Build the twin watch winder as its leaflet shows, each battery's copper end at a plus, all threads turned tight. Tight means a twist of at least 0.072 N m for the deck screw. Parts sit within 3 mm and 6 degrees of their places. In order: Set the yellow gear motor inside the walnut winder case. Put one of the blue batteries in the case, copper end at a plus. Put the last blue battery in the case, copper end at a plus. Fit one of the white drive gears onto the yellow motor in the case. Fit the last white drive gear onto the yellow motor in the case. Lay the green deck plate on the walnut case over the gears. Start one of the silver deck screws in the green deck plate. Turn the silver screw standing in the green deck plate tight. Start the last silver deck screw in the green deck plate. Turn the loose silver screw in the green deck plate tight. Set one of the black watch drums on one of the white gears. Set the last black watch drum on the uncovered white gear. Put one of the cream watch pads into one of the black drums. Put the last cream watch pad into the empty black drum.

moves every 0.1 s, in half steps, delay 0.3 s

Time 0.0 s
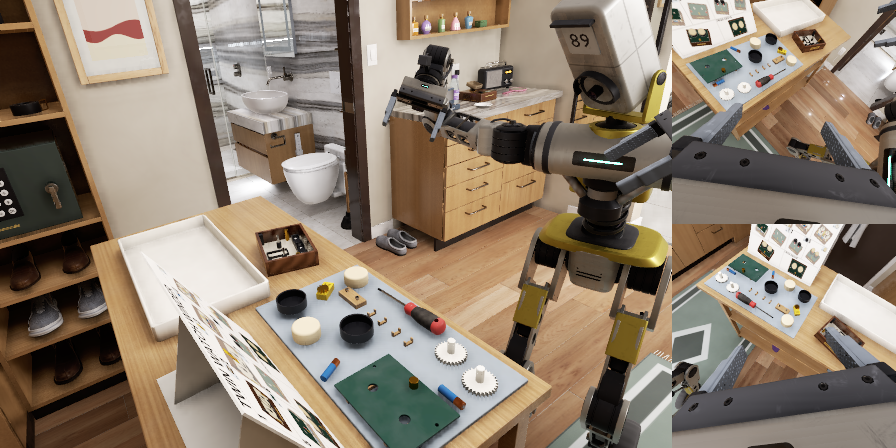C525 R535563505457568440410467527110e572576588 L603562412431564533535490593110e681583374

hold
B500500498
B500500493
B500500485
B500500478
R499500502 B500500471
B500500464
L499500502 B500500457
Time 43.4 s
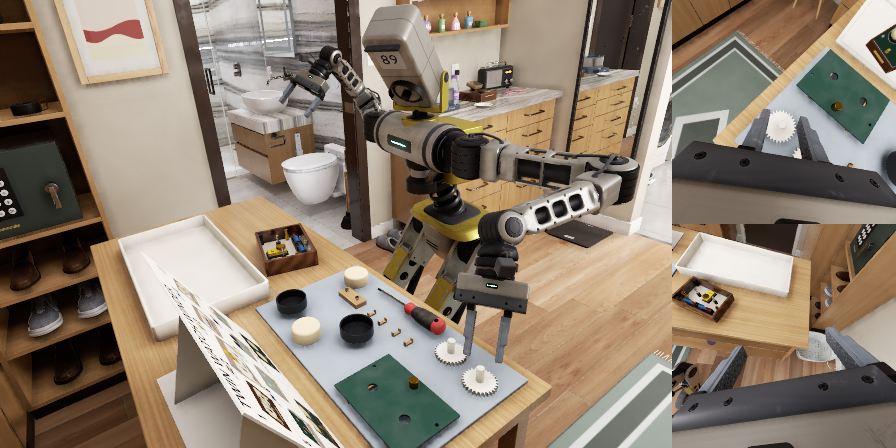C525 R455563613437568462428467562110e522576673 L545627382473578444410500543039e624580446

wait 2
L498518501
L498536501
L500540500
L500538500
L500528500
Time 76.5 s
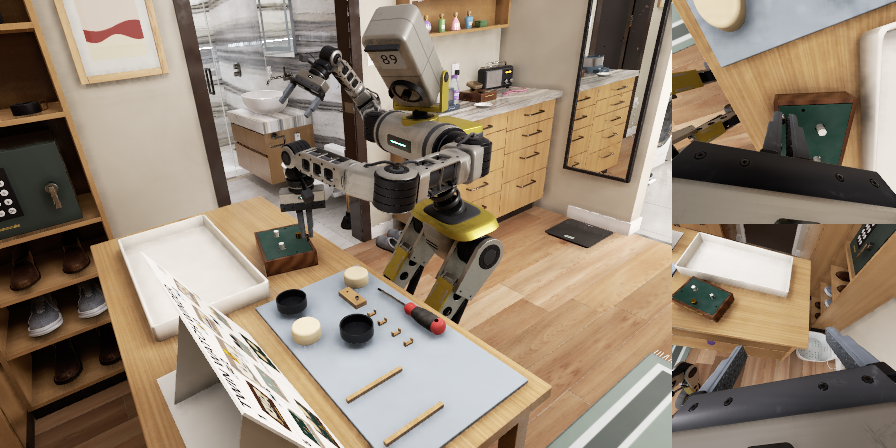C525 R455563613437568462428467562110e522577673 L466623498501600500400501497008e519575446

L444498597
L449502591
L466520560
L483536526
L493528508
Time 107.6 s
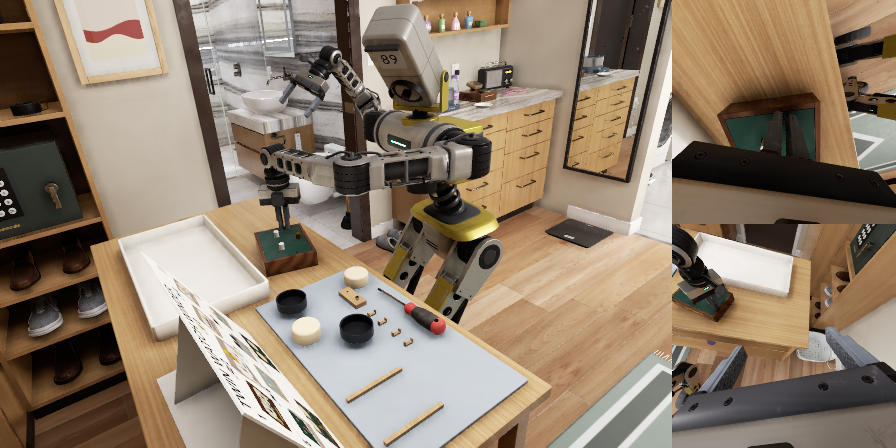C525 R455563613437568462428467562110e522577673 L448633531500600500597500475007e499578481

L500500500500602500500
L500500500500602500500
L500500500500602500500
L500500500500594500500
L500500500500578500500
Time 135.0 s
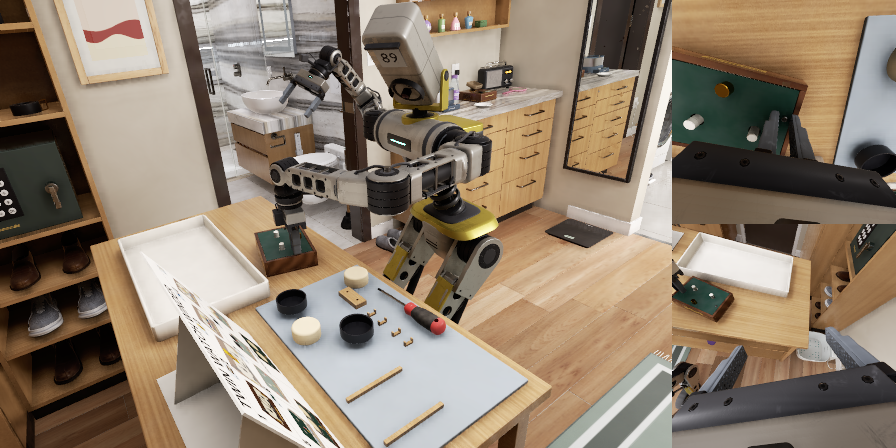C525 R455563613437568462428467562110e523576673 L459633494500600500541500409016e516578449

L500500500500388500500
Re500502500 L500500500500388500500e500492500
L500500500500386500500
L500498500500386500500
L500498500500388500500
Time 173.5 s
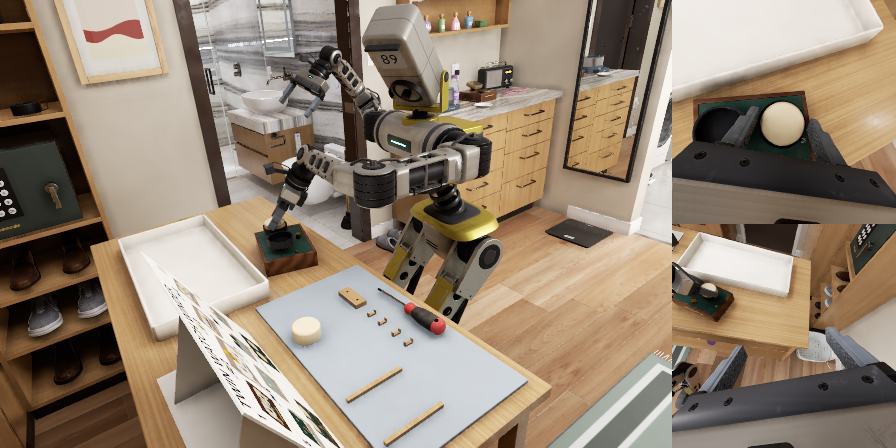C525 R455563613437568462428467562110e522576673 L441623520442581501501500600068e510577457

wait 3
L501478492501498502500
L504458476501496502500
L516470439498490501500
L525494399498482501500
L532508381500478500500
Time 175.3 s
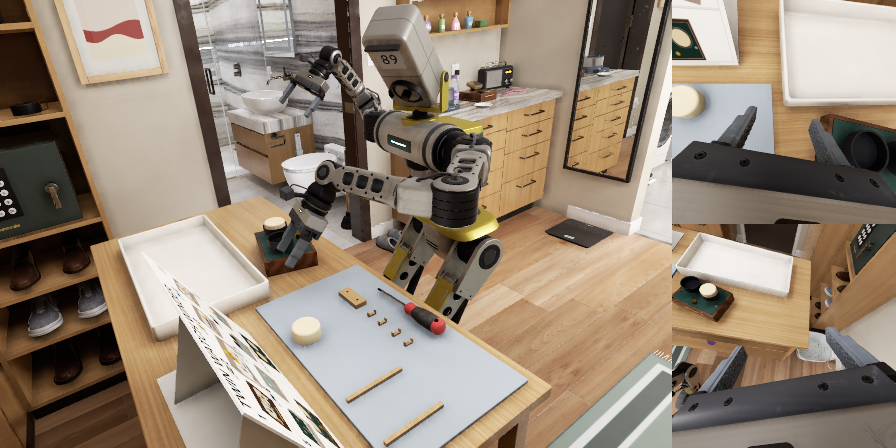C525 R455563613437568462428467562110e522576673 L457620460443579479465500594073e546578428

L533510386498480501500
L526516413498484501500
L515522445500490500500
L508516474
L502506493500498500500
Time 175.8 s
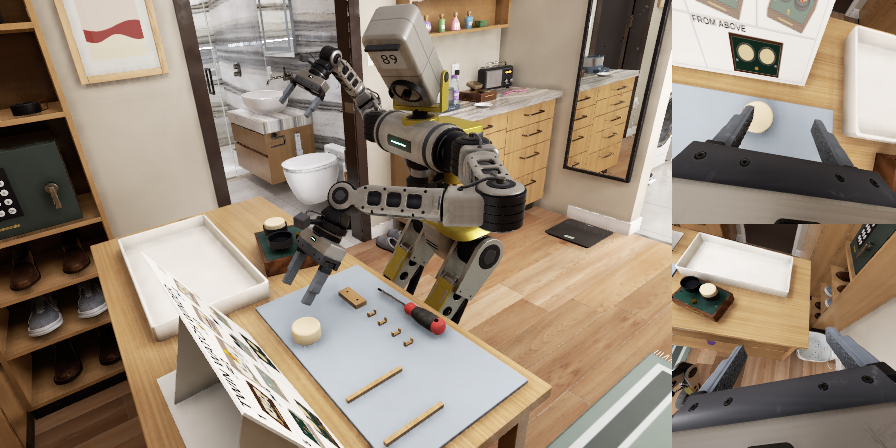C525 R455563613437568462428467562110e522576673 L466622427447578467448500585080e564579424

hold
L498500501
hold
hold
hold
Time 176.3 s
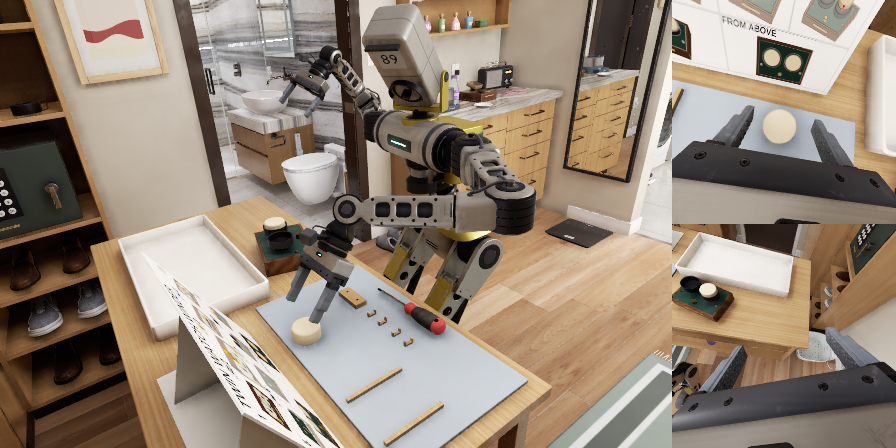C525 R455563613437568462428467562110e522576673 L468626420448578465443500583080e567580424

L500516500
L500534500
L500542500
L499538498
L500530500
L500518500
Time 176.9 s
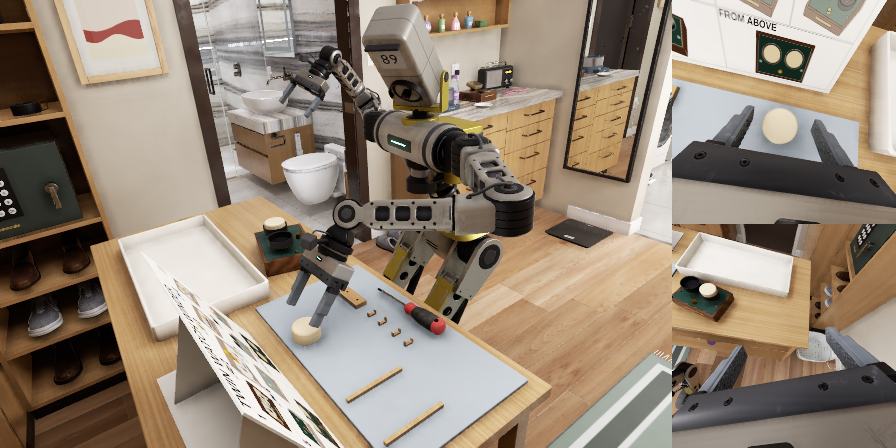C525 R455563613437568462428467562110e522576673 L468630420448578465444500583080e567582424

L500508500
hold
hold
L500500500498500501460
L500500500498500501460e502490499
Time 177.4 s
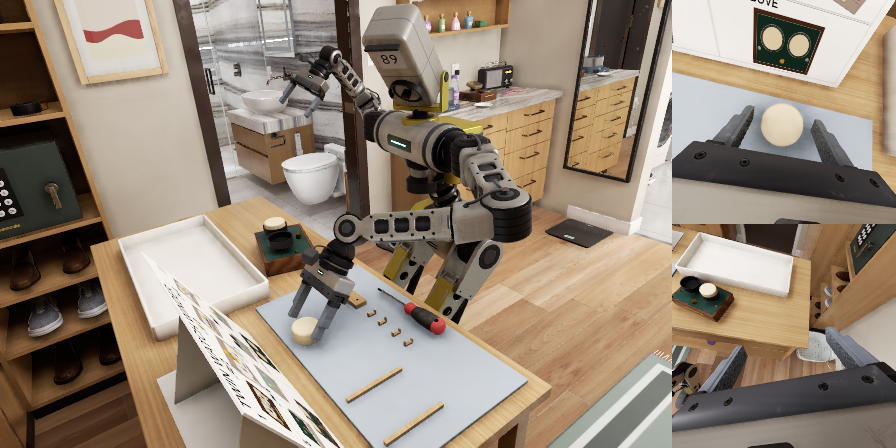C525 R455563613437568462428467562110e522576673 L468636420448578465443500582080e566584424

L500500500500500500460e500494500
L500500500502500499490e500500500
L500502500500500500490
L500500500500500500490
hold
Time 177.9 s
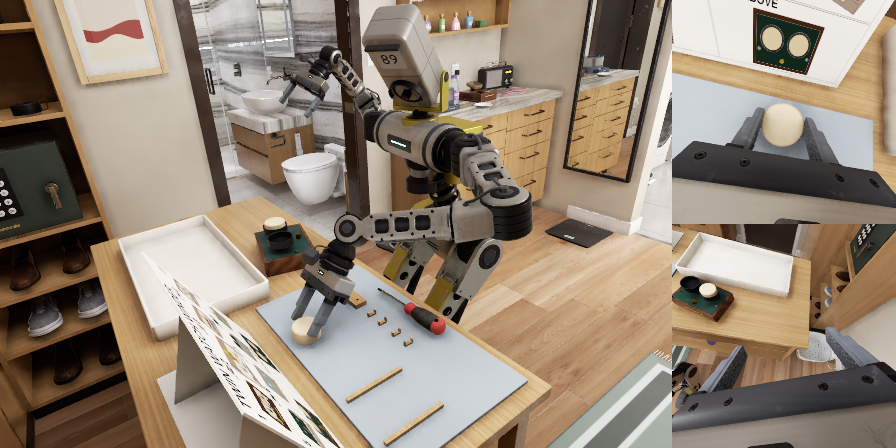C525 R455563613437568462428467562110e522576673 L468636420448578464444500583055e566583424

hold
hold
hold
L500474500
L500448503
L495434516500504500500
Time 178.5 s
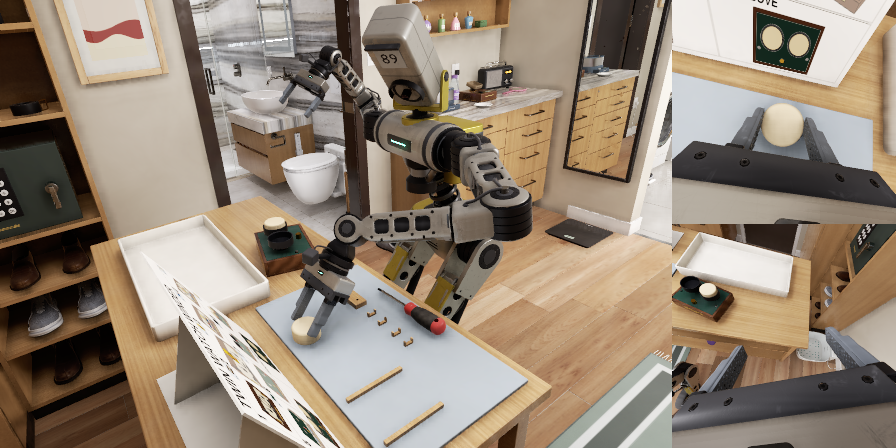C525 R455563613437568462428467562110e523576673 L468636420448578465444500583055e566583424

L488436537500506500500
L480454569500512500500
L475474595500518500500e461486505
L471482609500520500500e451484508
L469484610500520500500
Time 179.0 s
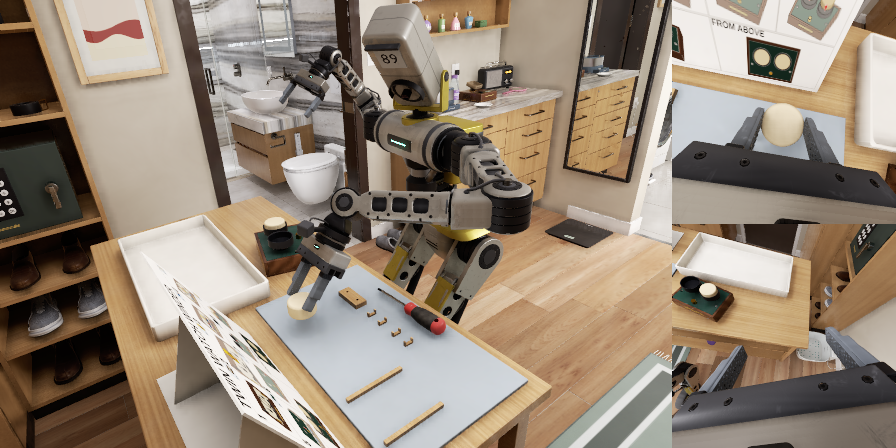C525 R455563613437568462428467562110e523576673 L466622426447578466446500584055e566580424

L471486609500520500500
L472486611500520500500
L472486611500520500500
L471486612500520500500e428484531
Re502496499 L471484612501520502500
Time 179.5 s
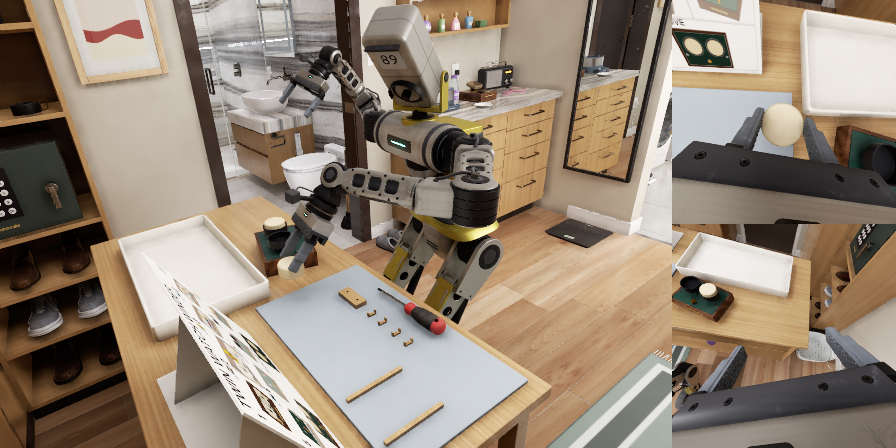C525 R455563613437568462428467562110e522576673 L459617455442578477463500593055e552577427

L472484611502520499500
L472486608502520499500
L473492602500518500500
L481506576501514502500
L490522543501508502500
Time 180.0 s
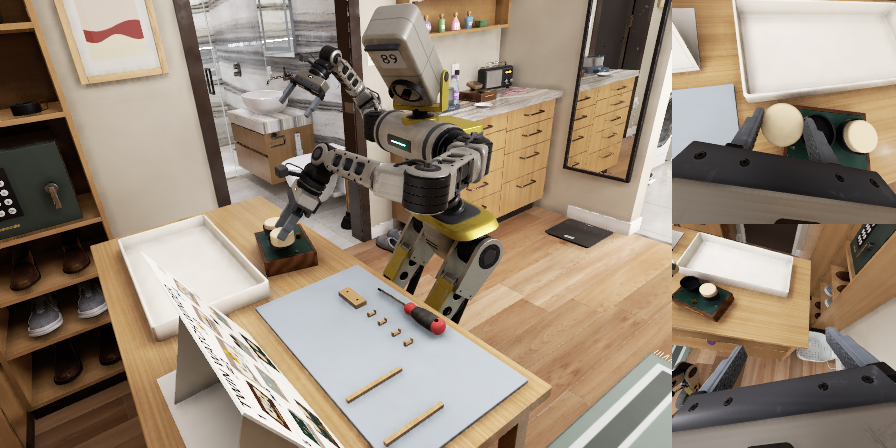C525 R455563613437568462428467562110e523576673 L450613489439578489483500599055e528572438

L496518518
L498506504
hold
hold
hold
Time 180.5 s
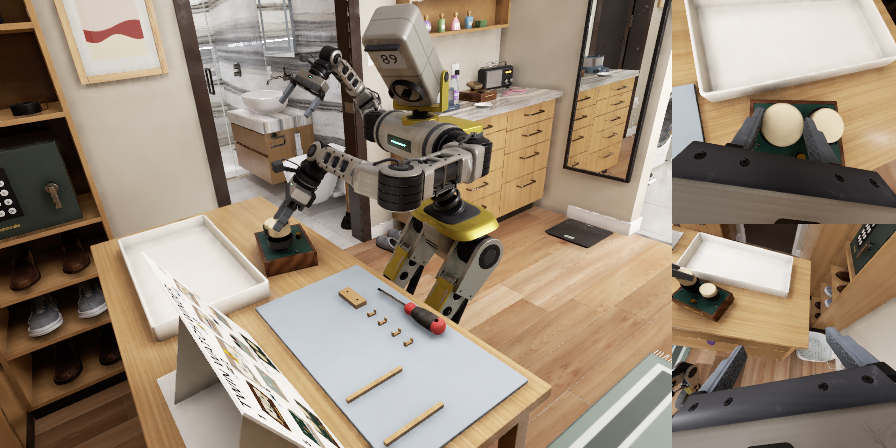C525 R455563613437568462428467562110e522576673 L447615501437578494490500599055e521574444

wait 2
L500510500
L500522500
L500524500
L500520500
L500518500
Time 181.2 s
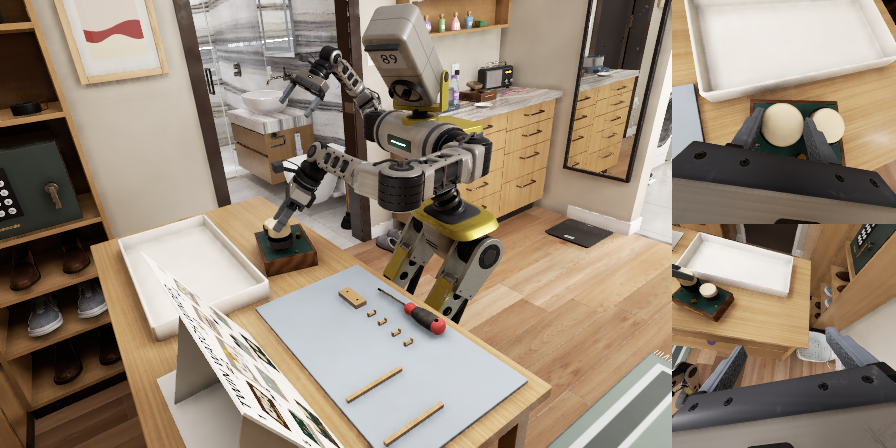C525 R455563613437568462428467562110e523576673 L447616500438578494490500599055e521575443

L500516500
L500510500
L500504500
hold
hold
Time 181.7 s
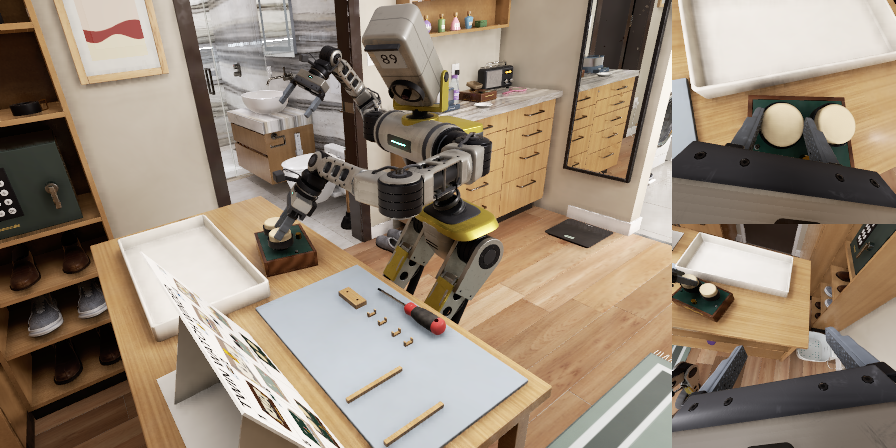C525 R455563613437568462428467562110e523576673 L447622500438578494490500599055e521578443

L500500500499500498513
hold
L500500500500500500500
hold
hold
hold
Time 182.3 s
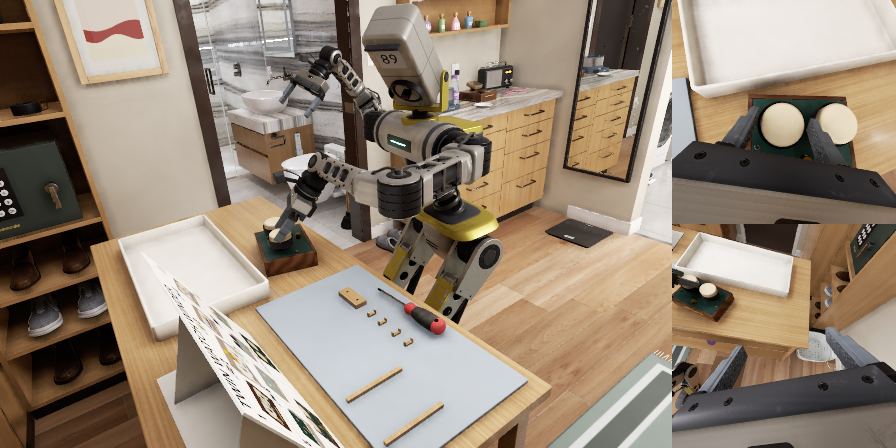C525 R455563613437568462428467562110e523576673 L447622500438578493490500599068e521578444

L500474500
L503450495500500500510
L523444477
L545452457500500500513e550468463
L561458445e568474454
L567464440500500500512
L568468437
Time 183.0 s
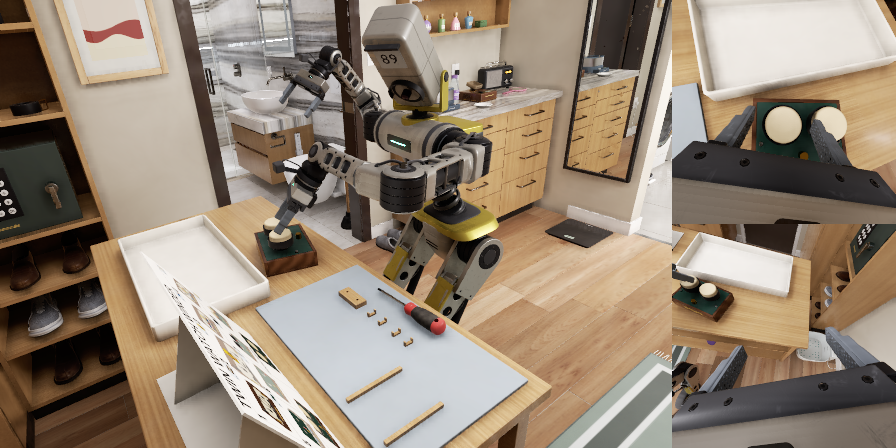C525 R455563613437568462428467562110e523576673 L449614498438578493490500599078e524574442

L566468438500500500507
L558472447
L544480458
L523490477
hold
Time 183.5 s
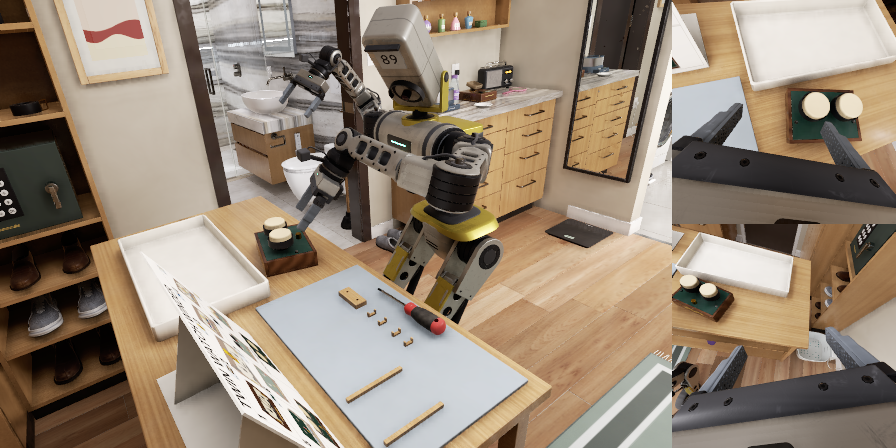C525 R455563613437568462428467562110e522576673 L469603481437577494490500599110e550570428

hold
hold
hold
hold
hold
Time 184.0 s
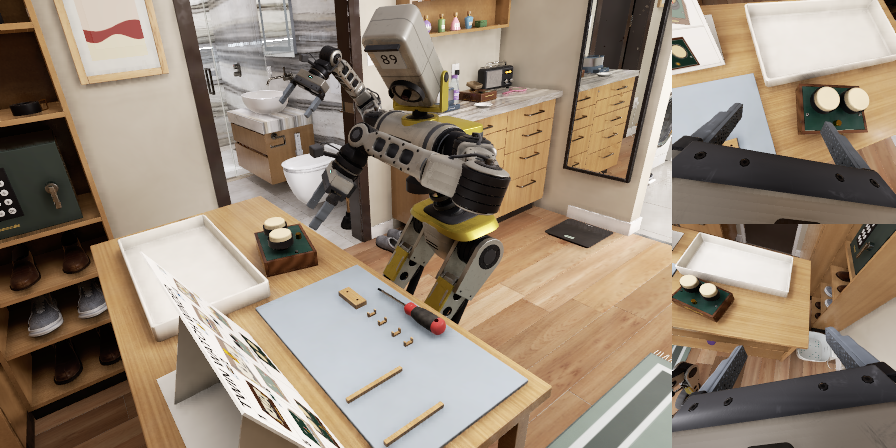C525 R455563613437568462428467562110e522576673 L473601477437578494490500600110e555570426

hold
hold
hold
hold
hold
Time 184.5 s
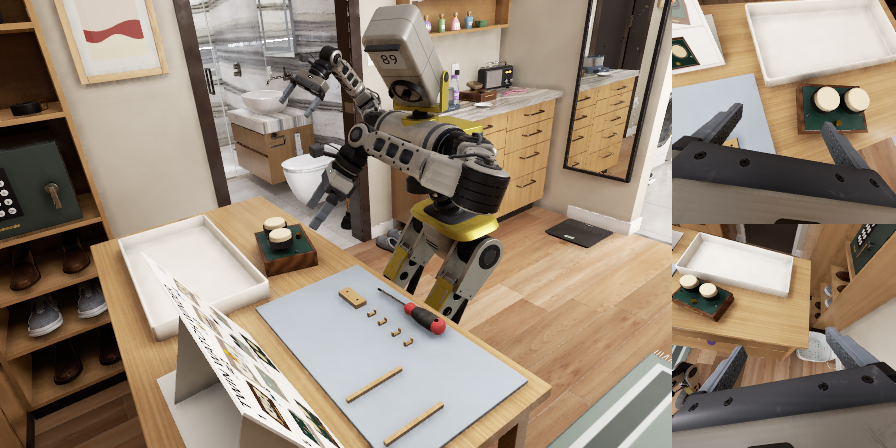C525 R455563613437568462428467562110e522576673 L473601477437578494490500599110e555570426

hold
hold
hold
hold
hold
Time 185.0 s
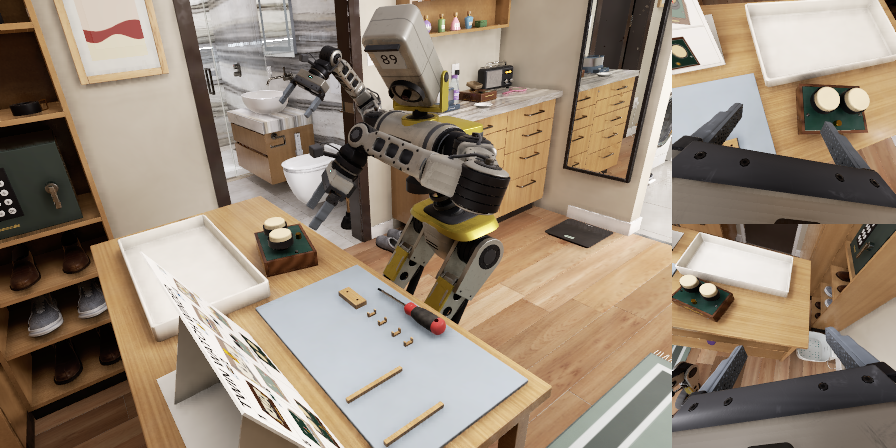C525 R455563613437568462428467562110e522576673 L473601477437578494490500599110e555570426

done
